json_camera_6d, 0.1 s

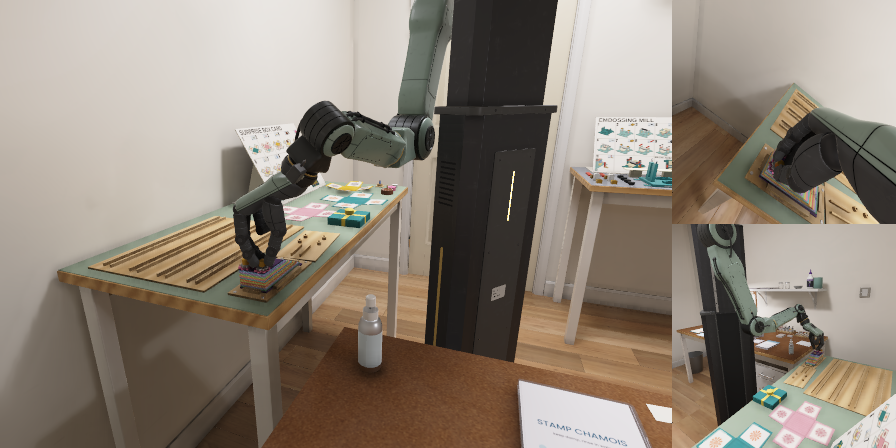R -135 60 710, 0 96 29, -94 -10 33, 4, tips 19 44 148, 31 68 150, 7 68 149, -13 51 68. Base. Camera 342, -1 -95 -30
{"arm": {"position": [-0.135, 0.060, 0.710], "rotation": [-0.345, 0.273, -0.898, -0.939, -0.096, 0.331], "gripper": 0.004, "thumb": [0.019, 0.044, 0.148], "index": [0.031, 0.068, 0.150], "middle": [0.007, 0.068, 0.149], "ring": [-0.013, 0.051, 0.068]}, "base": [0.000, 0.000, 0.000]}

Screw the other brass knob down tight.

{"arm": {"position": [-0.135, 0.060, 0.711], "rotation": [-0.573, 0.248, -0.781, -0.820, -0.164, 0.548], "gripper": 0.000, "thumb": [0.020, 0.054, 0.146], "index": [0.030, 0.063, 0.148], "middle": [0.007, 0.065, 0.148], "ring": [-0.013, 0.051, 0.068]}, "base": [0.000, 0.000, 0.000]}
